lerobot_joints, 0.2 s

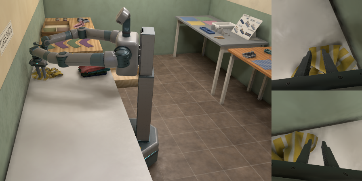R joints 89 25 -97 59 78 -66 43, 870 -244 830, 38 -3 -93, -8 -100 0, 34. L joints 84 -2 -85 37 93 -82 -61, 775 -47 814, -3 -20 -98, 99 -16 0, 35. Torso joints 607. Base. Camera -16 1919 1805, -1 -87 -49, -100 -1 4
{"right_j1.pos": 89.1, "right_j2.pos": 25.4, "right_j3.pos": -96.9, "right_j4.pos": 59.3, "right_j5.pos": 78.0, "right_j6.pos": -66.0, "right_j7.pos": 42.6, "right_grip.pos": 26, "left_j1.pos": 84.5, "left_j2.pos": -1.7, "left_j3.pos": -85.4, "left_j4.pos": 37.5, "left_j5.pos": 93.0, "left_j6.pos": -82.1, "left_j7.pos": -60.8, "left_grip.pos": 28, "t1.pos": 607.0, "forward.pos": 0.0, "left.pos": 0.0, "turn_left.pos": 0.0}

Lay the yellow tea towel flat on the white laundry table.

{"right_j1.pos": 87.4, "right_j2.pos": 24.2, "right_j3.pos": -96.6, "right_j4.pos": 56.2, "right_j5.pos": 77.9, "right_j6.pos": -64.4, "right_j7.pos": 40.3, "right_grip.pos": 26, "left_j1.pos": 83.7, "left_j2.pos": -2.3, "left_j3.pos": -85.5, "left_j4.pos": 36.6, "left_j5.pos": 92.6, "left_j6.pos": -81.5, "left_j7.pos": -61.3, "left_grip.pos": 28, "t1.pos": 606.9, "forward.pos": -0.2, "left.pos": 0.0, "turn_left.pos": 0.0}
